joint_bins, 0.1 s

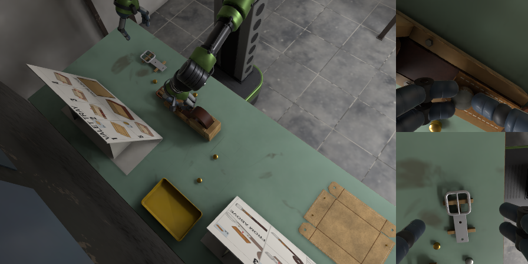R joints -23 -14 109 -16 -60 -155, 416 -102 150, -2 0 -100, -100 -3 2, 80, tips 0 -49 146, 12 48 147, -12 48 147. L joints 9 6 69 40 -66 97, 505 224 35, -2 2 -100, 48 -88 -3, 13, tips 0 18 129, 12 -12 130, -12 -13 131. Torso joints 811. Base. Camera 765 637 903, -24 -31 -92, -69 72 -6

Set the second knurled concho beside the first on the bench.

128 128 128 128 128 128 162 128 128 128 128 128 128 128 128 128 123 124 133 106 148 176 0 128 128 128 128 128 128 128 128 128 128 128 128 128
